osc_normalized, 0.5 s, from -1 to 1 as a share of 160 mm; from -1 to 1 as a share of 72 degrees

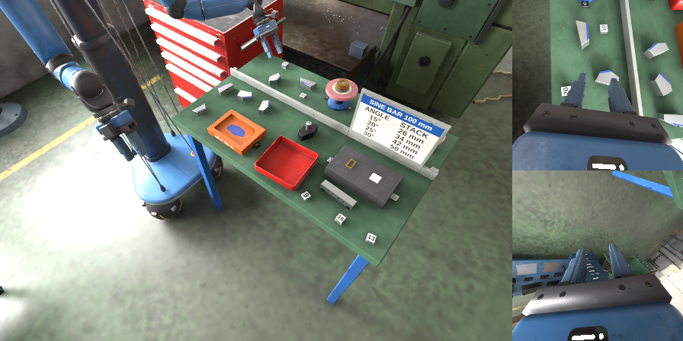R 561 -266 198, 55 -8 -83, 68 62 39, 42. L 487 489 117, 62 -13 -78, -22 -98 -1, 42. Base. Camera 1216 -400 848, -42 40 -82, 75 66 -6

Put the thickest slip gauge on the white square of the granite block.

[0.006, 0.049, -0.026, 0.520, -0.127, -0.573, 0.10, -0.161, 0.375, -0.173, -0.016, -0.117, 0.201, 0.10, 0.000, 0.000, 0.000]
